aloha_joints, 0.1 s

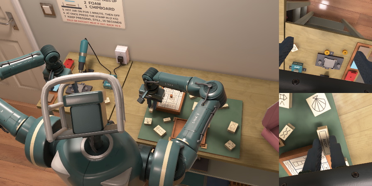R joints 102 21 -111 94 -80 73 -104, 461 -60 75, 0 0 -100, 11 99 0, 16. L joints -14 120 27 122 120 -83 41, 343 309 237, 0 0 -100, 0 100 0, 110. Torso joints 243. Base. Camera -354 -290 1183, 61 22 -77, 27 -96 -6
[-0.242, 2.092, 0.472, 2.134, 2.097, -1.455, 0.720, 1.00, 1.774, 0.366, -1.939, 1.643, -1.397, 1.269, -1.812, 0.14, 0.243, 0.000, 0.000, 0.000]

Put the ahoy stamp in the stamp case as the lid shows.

[-0.241, 2.092, 0.472, 2.134, 2.097, -1.456, 0.720, 1.00, 1.823, 0.530, -1.977, 1.815, -1.419, 1.257, -1.520, 0.09, 0.243, 0.000, 0.000, 0.000]
